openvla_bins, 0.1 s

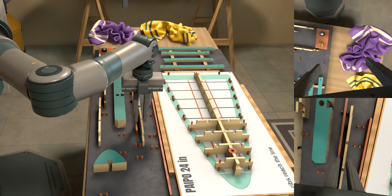R -22 67 1145, -5 83 56, 99 -1 11, 18. L -126 -456 1581, -4 83 56, -38 -53 76, 128. Base. Camera 1620, 4 -83 -56

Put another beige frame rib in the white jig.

128 128 128 126 128 128 0 128 128 128 128 128 128 255 128 128 128
